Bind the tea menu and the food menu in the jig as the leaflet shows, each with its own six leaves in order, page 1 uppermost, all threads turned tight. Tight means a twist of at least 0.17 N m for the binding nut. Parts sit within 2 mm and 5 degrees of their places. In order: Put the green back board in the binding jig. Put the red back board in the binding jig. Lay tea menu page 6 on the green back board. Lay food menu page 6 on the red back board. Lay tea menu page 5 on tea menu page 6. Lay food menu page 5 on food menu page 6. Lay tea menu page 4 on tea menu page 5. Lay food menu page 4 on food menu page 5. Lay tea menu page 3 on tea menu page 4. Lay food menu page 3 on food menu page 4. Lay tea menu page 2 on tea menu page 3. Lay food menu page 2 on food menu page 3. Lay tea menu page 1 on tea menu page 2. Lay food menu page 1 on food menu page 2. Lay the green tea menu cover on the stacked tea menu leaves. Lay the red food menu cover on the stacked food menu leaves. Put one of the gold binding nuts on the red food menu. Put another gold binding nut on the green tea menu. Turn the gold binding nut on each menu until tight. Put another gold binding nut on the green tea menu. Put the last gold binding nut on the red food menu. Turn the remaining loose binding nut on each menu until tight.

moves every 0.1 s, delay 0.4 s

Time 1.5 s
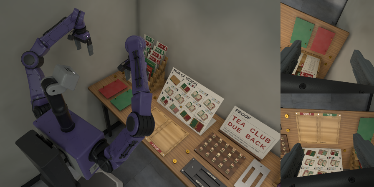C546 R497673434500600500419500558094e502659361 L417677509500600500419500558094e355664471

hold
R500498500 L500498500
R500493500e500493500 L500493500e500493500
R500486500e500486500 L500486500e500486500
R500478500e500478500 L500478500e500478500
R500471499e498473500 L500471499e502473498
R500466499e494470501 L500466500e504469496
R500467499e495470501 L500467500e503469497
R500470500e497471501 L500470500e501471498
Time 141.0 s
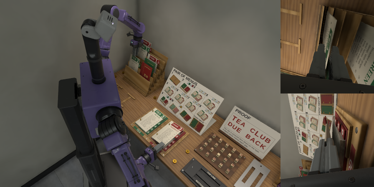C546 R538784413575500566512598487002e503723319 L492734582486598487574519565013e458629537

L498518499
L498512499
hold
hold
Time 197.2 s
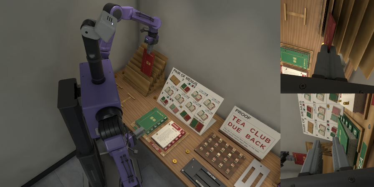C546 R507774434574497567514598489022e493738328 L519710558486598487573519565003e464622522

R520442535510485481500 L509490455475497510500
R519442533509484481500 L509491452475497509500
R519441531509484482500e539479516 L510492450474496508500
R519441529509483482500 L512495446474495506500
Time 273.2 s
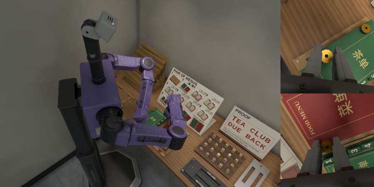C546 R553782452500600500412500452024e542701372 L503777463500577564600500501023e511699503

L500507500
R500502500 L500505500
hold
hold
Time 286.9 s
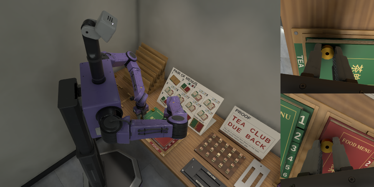C546 R552785452500600501595500468023e543690378 L503785463500600500589500545024e482715542

R500500500500572501500 L500500500500572500500e501498500
R500500500500571501500 L500500500500572500500
R500500500500571501500 L500500500500572500500e502497500
R500500500500572501500 L500500500500572500500
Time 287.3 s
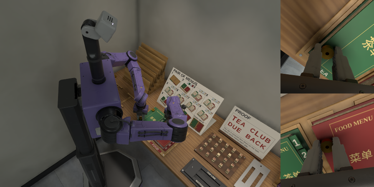C546 R552785452500600500543500410023e543693377 L503785462500600500595500467024e483714542

R500500500500572501500 L500500500500572500500e502497500
R500500500500572500500 L500500500500572500500
R500500500500572500500 L500500500500572500500e501498500
R499500500500572501500 L500500500500572500500
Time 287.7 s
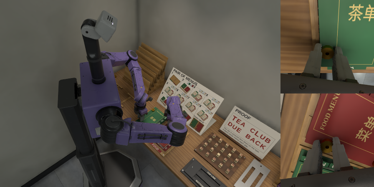C546 R552785452500600501466500406023e542698375 L503785463500600500542500409024e484713542

R499500500500568501500 L500500500500568500500e501498500
R499500500500549501500 L500500500500549500500
R499500500500528501500 L500500500500528500500
hold
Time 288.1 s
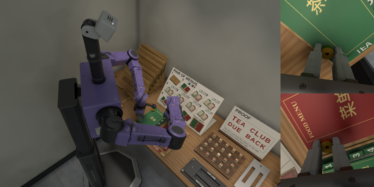C546 R553785452500600501408500460023e541702373 L503785463500600500464500407024e485712542

hold
hold
hold
hold
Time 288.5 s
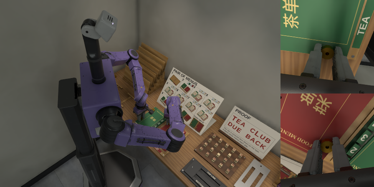C546 R553785452500600501401500511023e540706372 L503785463500600500422500437024e485711542

R500500500500478500511 L500500500500478500510e499502500
R500500500500455500500 L500500500500455500500
R500500500500436500500 L500500500500437500500e497505500
R500499500500430500500 L500500500500430500500
R500500500500429500500 L500500500500429500500e496506500
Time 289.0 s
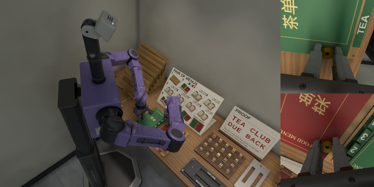C546 R553785452500600501401500512023e540706372 L503785463500600500421500438024e485711542

R500500500500429500500 L500500500500428500500
R500500500500429500500 L500500500500428500500e496505500
R500500499500428500500 L500500500500428500500
R500499500501428500500 L500500500500428500500e496506500
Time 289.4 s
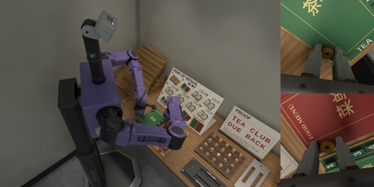C546 R552785452500600501414500449034e541703373 L503785463500600500476500403034e484712542

R500499500501428499500 L500500500500428500500
R500500500501428499500 L500500500500428500500e496506500
R500499500500428499500 L500499500500428500500
R500500499500428500500 L500500500500428500500e496505499
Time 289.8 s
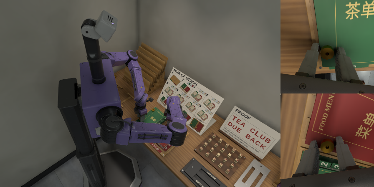C546 R552785452500600500477500403034e542698375 L503785463500600500553500415034e484713542

R500499500500429500500 L500500500500428500500e497505499
R500500500500429500500 L500500500500429500500e496506499
R500500500500428500500 L500500499500429500500
R500500500500428500500 L500499499500429500500e497505499
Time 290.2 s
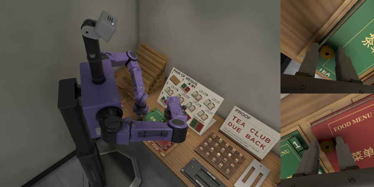C546 R552785452500600501554501416034e543694376 L503785463500600500598500480034e483714543

R500500500500428500500 L500499500500428500500
R500500500501429500500 L500500500500428500500e496505500
R500500500501428500500 L499500500500428500500
R500499500501428500500 L499500500500428500500e496505500
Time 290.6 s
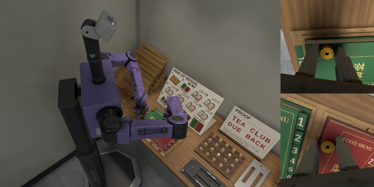C546 R552785452500600500598500481034e543690378 L503785462500600500583500556034e482716542

R500500500500428499500 L500500500500428500500
R500500500500428499500 L500500500499428500500e495505500
R500500500500436499483 L500500500500436500482
R500500500500473500500 L500500500500473500500e497503500
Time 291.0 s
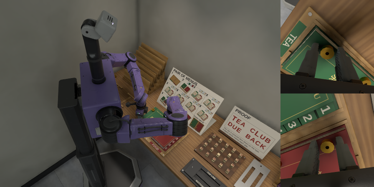C546 R553785452500600501582500557034e543687380 L503785463500600500517500598034e481717542

R499500500500516501500 L500500500500516500500
R500500500500551501500 L500500500500550500500e500499500
R500500500500566501492 L500500500500566500500
R500500500500571500500 L500500500500571500500e502498500
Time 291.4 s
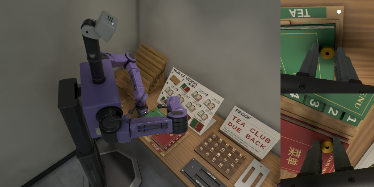C546 R553785452500600501520499598024e543685381 L503785463500600500444500583024e480718542

R500500500500571500500 L500500500500572500500
R500500500500572501500 L500500500500572500500e502498500
R500500500500572501500 L500500500500572500500
R499500500500572501500 L500500500500572500500e502498500
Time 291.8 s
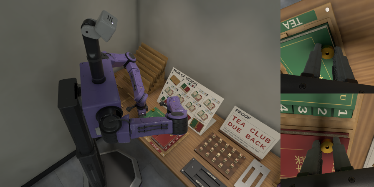C546 R553785452500600501564500577024e543686381 L503785463500600500490500599024e480717542

R499500500500572501500 L500500500500572500500
R499500500500572501500 L500500500500572500500e502498500
R499500500500572501500 L500500500500572500500
R500500500500572501500 L500500500500571500500e502497500
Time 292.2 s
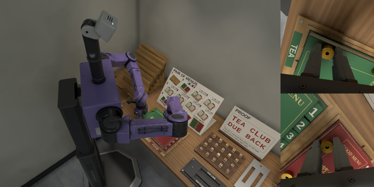C546 R553785452500600501600500508024e543688379 L503785463500600500564500576024e481716542

R500500500500572501500 L500500500500571500500e502497500
R500500500500572501500e498516492 L500500500500572500500
R500500500500572501500 L500500500500572500500
R500500500500571501500 L500500500500572500500e503496500
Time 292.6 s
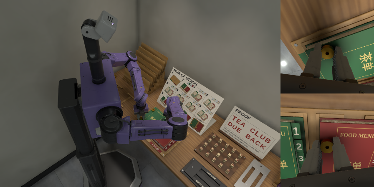C546 R552785452500600501575500434024e543691378 L503785462500600500600500507024e482715542

R500500500500571501500 L500500500500572500500
R500500500500572500500 L500500500500572500500e502498500
R499500500500572500500 L500500500500572500500
R499500500500572501500 L500500500500572500500e501498500
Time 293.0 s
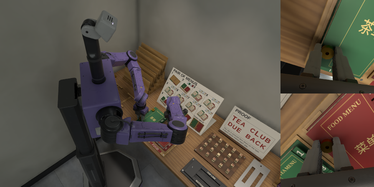C546 R552785452500600501504501400024e543696376 L503785462500600500574500433024e483714542

R499500500500572501500 L500500500500572500500
R499500500500572501500 L500500500500572500500e502497500
R500500500500568501500 L500500500500568500500
R500500500500549501500 L500500500500549500500e501499500
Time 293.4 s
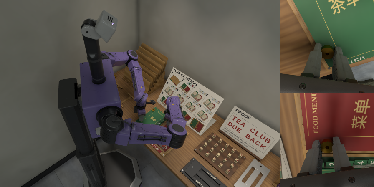C546 R553785452500600501431501427024e542700374 L503785463500600500504500400024e484712542

R500500500500528501500 L500500500500528500500
hold
hold
hold
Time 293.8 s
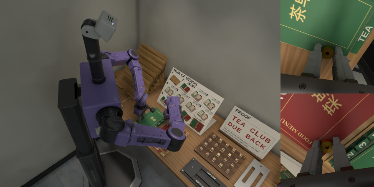C546 R552785452500600501400500497024e541705372 L503785463500600500432500427024e485711542

hold
R500500500500477500510 L500500499500478500510
R500500500500455500500 L500500499500455500500e498503500
R500500500500437500500 L500500500500437500500
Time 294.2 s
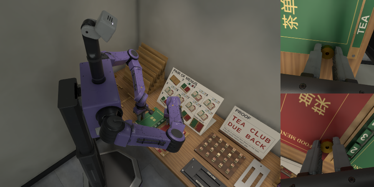C546 R552785452500600501401500513024e540706372 L503785463500600500421500438024e485711542

R500499500500431500500 L500500500500430500500e495506501
R499500500500429500500 L500500501500429500500
R500499500500428500500 L500500500500428500500e496506500
R500500500500428500500 L500500500500428500500
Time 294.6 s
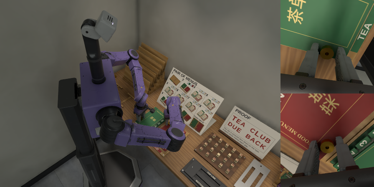C546 R552786452500600500401500485034e540705372 L503785462500600500441500419034e485711542

R500499500501428500500 L500500500500428500500e497505499
R500499500501428500500 L500500500501428500500e497505500
R500500499501428499500 L500500500501428500500
R500500500500428499500 L500500500500428500500e497504500
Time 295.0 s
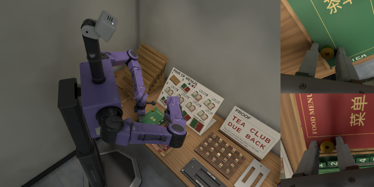C546 R552785452500600500441500419034e542700374 L503785463500600500516500401034e484712542

R500500500500429499500 L500500500500429500500e496505500
R500499500500429500500 L500500500500429500500
R500499500500429500500 L500500500500428500500e497505500
R500499500500428500500 L500500500500428500500e497504500
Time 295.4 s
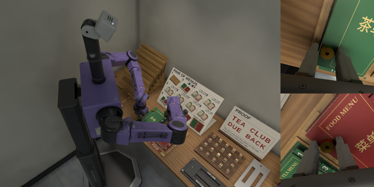C546 R552785452500600501517501402034e543696376 L503785463500600500582500443034e483714542

R500500500500428500500 L500500500500428500500e496506500
R500500500501428500500 L500499500500428500500
R500500500501428500500 L500500500500428500500e497504500
R500499500500428500500 L500499500500428500500e496504500
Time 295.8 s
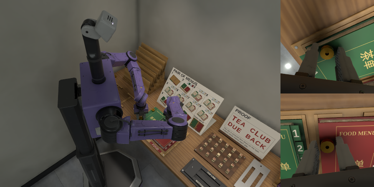C546 R552785452500600500583500444034e543692377 L503785463500600500598500519034e482715542

R500500499500428500500 L500500499500429500500
R500499500500429500500 L499500500500428500500e496505500
R500500500500429500500 L500500500500428500500
R500499500500429500500 L500500500500428500500e496505500
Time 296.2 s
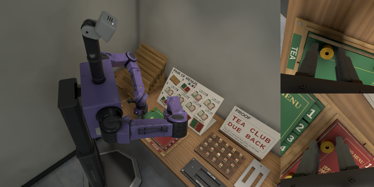C546 R552785452500600501598500520034e543689379 L503785463500600500554500584034e481716542

R500500500500435499482 L500500500500436500482
R500500500500472500500 L499500500500473500500e497503500
R499500500500516500500 L500500500500516500500
R499500500500551501500 L500500500499551500500e500499501
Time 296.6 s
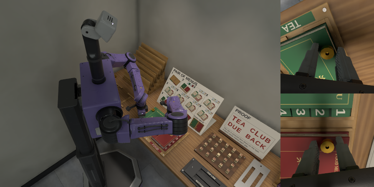C546 R552785452500600500554500584034e543686381 L503785463500600500477500597034e480718542

R499500500500566500500 L500500500499566500500
R499500500500571500500 L500500500500571500500e501498500
R500500500500571500500 L500500500500571500500
R500500500500572501500 L500500500500572500500e502497500
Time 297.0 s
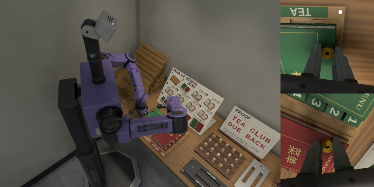C546 R553785452500600500531500595024e543685382 L503785463500600500454500589024e480718542

R500500500500572501500 L500500500500572500500
R500500500500572501500 L500500500500572500500e503497500
R500500500500572500500 L500500500500572500500
R500500500500572500500 L500500500500572500500e502498500
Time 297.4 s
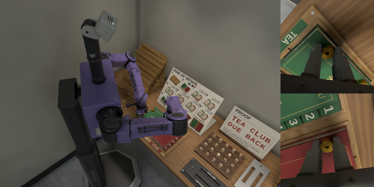C546 R552785452500600500589500546024e543687380 L503785463500600500529500596024e480717542

R500500500500572500500 L500500500500572500500
R500500500500572501500 L500500500500572500500e501498501
R500500500500572501500 L500500500500572500500
R500500500500572501500 L500500500500572500500e501498501
